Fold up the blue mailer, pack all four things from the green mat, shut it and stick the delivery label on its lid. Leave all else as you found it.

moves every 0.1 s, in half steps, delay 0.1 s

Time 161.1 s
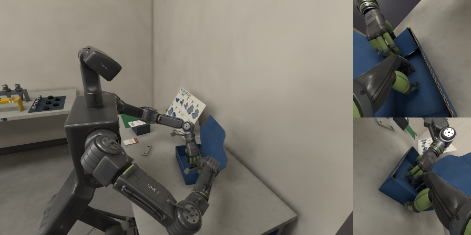C527 R541682439517596521476483596046t515522624i521583625m504583625r488575622l473575609e511635337 L530690467501600499469501595030t515476624i521431626m504430625r488430621l473428609e456640520

R504506496502504486500t500505499i499494500m500497499r500501500l500503500
R504506496503504487500t500503500i500494500m500498500r500499500
R504506496505502487500r500499500
R504508494505502487500t500502500i500495500m500498500l500499500 Lt501496500
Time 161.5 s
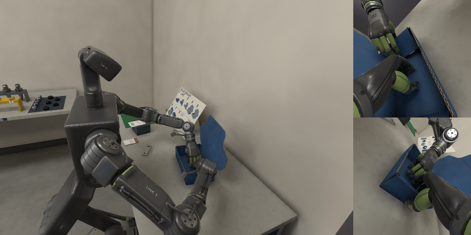C527 R542684438527593523477483596040t516525624i521580625m504580625r488576621l472578609e510636334 L530690467501600499469501595030t515475624i521430625m504430625r488430621l473428609e456640520

R504506494502502486500t499503500i500495500m500498500r500499500l500498500
R504506494502502486500t500503500 Lt501497500m500501500
R504506496503502487500i499495499m500498500l500498500
R504508494503502487500t500502499i499494499m500498500l500498500 Lt501498500
